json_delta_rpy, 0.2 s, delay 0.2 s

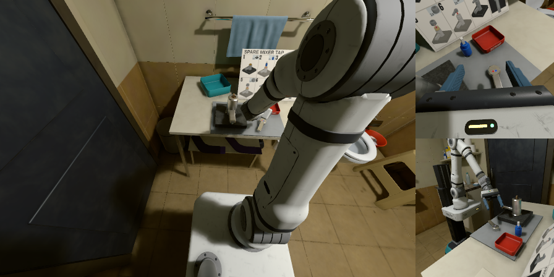R 559 -85 140, 69 -44 -57, -55 -84 -1, 80. Base. Camera -3 155 622, 59 4 -80, 7 -100 0

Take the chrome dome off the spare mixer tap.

{"arm": {"position": {"x": 10.6, "y": 39.2, "z": 19.5}, "rotation": {"roll": -0.1, "pitch": 0.0, "yaw": 5.2}}}
